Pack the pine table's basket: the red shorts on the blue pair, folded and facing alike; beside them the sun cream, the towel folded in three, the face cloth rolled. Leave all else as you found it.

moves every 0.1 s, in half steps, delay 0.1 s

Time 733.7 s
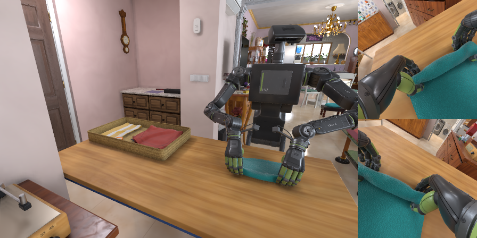C518 R573620427521597487458497409034t515523624i521572625m504573625r487571622l472572610e558579531 L608619410477597509550504586030t516474624i521430625m504428625r488431622l472429610e706556436

R498498496t501509498i500494499m500496499r500497500l500497500 L498498498498500502500t500494499i500504499m500504500r500503500l500503500
R498498496498500502500i500495500m500496500r500496500l500496500 L498496496i500503500r500504500l500504500
R500498498t499502500i500497500r500496500l500496500 Lt500500501m500503500r500504500l500504500
R500498498t499498501i500499500l500497500 L500498498t500503501
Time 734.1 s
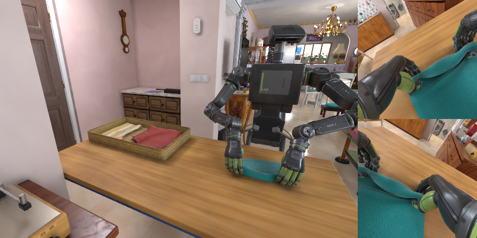C518 R572620425520597486458496409016t517535622i521563624m504568624r487566622l472568609e558579530 L608619409476597508550505586013t516463621i521437624m504433624r488435622l472433610e706556436

R500498498t499496501r500497500l500497500 Lt499505502i500499501r500503500l500503500
Rt499496501i500501500m500499500r500497500l500497500 L500498500l501503500
Ri500501501m500499501 Lt499503501
R500498502t500497502i500501501m500500501 Lt500502501r500502500
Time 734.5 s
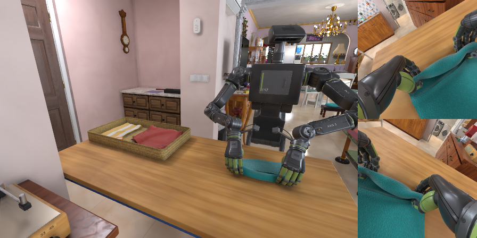C518 R572620425520597486458495409018t515532623i521563624m504566624r487561622l472563609e558578530 L607619408476597508550505586017t515467623i521436625m504435625r488439622l472437610e706556436

Rt500497501 L500498502498500500500
Rm500499500r500499500l500499500 Ll500501500
Rt500499500i500499500r500498500l500498500 Lt500501500m500501501
L502498502
R500496502 L502496502
